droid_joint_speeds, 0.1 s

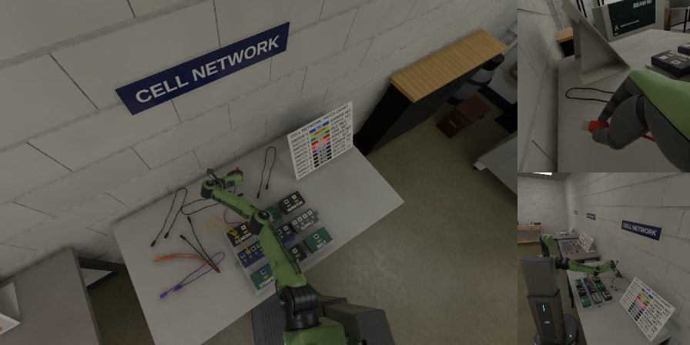R joints 21 66 50 -112 159, 223 -791 938, -20 -71 -68, -98 21 6, 3, tips 16 33 124, 16 58 125, 6 45 63, -10 42 56. Torso joints 635. Base. Camera 217 -233 2116, -8 -41 -91, -99 15 2

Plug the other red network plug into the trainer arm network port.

[-0.37, 0.13, 0.71, -0.03, -0.19, 1.00, 0.000, 0.000, 0.000, 0.000, 0.000, 0.000, 0.000, 0.000, 0.000, 0.000, 0.013, -0.011, 0.000, 0.000, 0.000, 0.00]
